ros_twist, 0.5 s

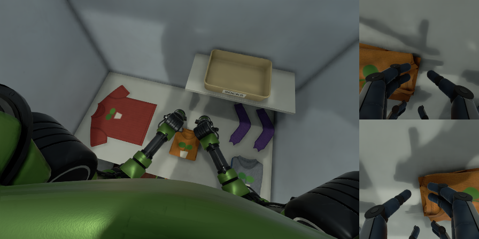R 430 -47 63, 7 7 -99, -99 13 -7, 31, tips 0 -24 145, 12 24 146, -12 24 146. L 439 68 63, 6 -10 -99, 100 -1 6, 31, tips 0 24 145, 12 -24 146, -12 -24 146. Base. Camera 90 11 967, 39 7 -92, 19 -98 0

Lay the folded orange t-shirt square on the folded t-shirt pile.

right_twist: {linear: {x: -0.029, y: 0.004, z: -0.033}, angular: {x: -0.02, y: 0.20, z: 0.00}}
right_gripper: {position: 0.036}
right_thumb: {thumb_x: 0.000, thumb_y: 0.000, thumb_z: 0.000}
right_index: {index_x: 0.000, index_y: 0.000, index_z: 0.000}
right_middle: {middle_x: 0.000, middle_y: 0.000, middle_z: 0.000}
left_twist: {linear: {x: -0.027, y: 0.000, z: -0.033}, angular: {x: 0.03, y: 0.18, z: 0.00}}
left_gripper: {position: 0.036}
left_thumb: {thumb_x: 0.000, thumb_y: 0.000, thumb_z: 0.000}
left_index: {index_x: 0.000, index_y: 0.000, index_z: 0.000}
left_middle: {middle_x: 0.000, middle_y: 0.000, middle_z: 0.000}
cmd_vel: {linear: {x: 0.000, y: 0.000}, angular: {z: 0.000}}
